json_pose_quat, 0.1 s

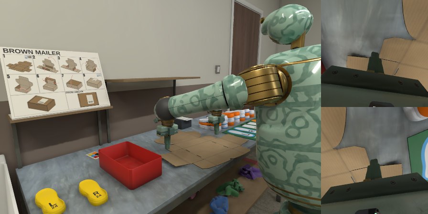R 595 -207 31, -1 -4 -100, 0 -100 4, 0. L 589 200 32, 0 3 -100, 0 -100 -3, 0. Base. Camera -213 759 422, 83 -54 -17, -55 -84 -2
{"right": {"position": [0.595, -0.207, 0.031], "rotation": [0.018, 1.000, -0.002, -0.004], "gripper": 0.000}, "left": {"position": [0.589, 0.200, 0.032], "rotation": [0.014, -1.000, 0.000, -0.001], "gripper": 0.000}, "base": [0.000, 0.000, 0.000]}

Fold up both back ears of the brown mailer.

{"right": {"position": [0.596, -0.206, 0.014]}, "left": {"position": [0.589, 0.199, 0.015]}}
